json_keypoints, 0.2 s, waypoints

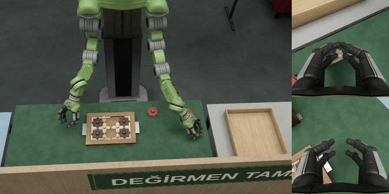R 586 -355 108, 51 -35 -79, -57 -82 0, 28, tips 18 -22 146, 18 22 146, -18 22 146, -18 -22 146. L 666 417 39, 33 57 -75, 87 -50 0, 0, tips 18 6 146, 18 -6 146, -18 -13 148, -18 13 147. Base. Camera 1506 -63 1674, -56 10 -82, 9 99 5
{"right": {"points": [524.9, -312.8, 202.2, 599.4, -335.1, 107.7, 572.0, -374.6, 107.7], "thumb": [18.4, -21.9, 146.3], "index": [18.4, 22.2, 146.1], "middle": [-18.4, 22.1, 146.5], "ring": [-18.4, -22.2, 146.3]}, "left": {"points": [626.0, 348.6, 129.5, 674.2, 411.8, 39.1, 656.9, 421.8, 39.1], "thumb": [18.4, 6.4, 145.8], "index": [18.4, -6.1, 145.7], "middle": [-18.4, -13.3, 147.5], "ring": [-18.4, 13.5, 147.2]}, "base": [0.0, 0.0, 0.000]}

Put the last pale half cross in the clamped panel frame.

{"right": {"points": [525.1, -312.6, 202.2, 599.7, -334.9, 107.7, 572.2, -374.5, 107.6], "thumb": [18.4, -22.1, 146.1], "index": [18.4, 22.3, 146.1], "middle": [-18.4, 21.6, 146.0], "ring": [-18.4, -22.3, 146.4]}, "left": {"points": [626.0, 347.9, 138.6, 674.3, 411.0, 48.1, 656.7, 421.2, 48.1], "thumb": [18.4, 5.9, 144.6], "index": [18.4, -4.6, 144.5], "middle": [-18.4, -5.0, 144.4], "ring": [-18.4, 5.2, 144.2]}}
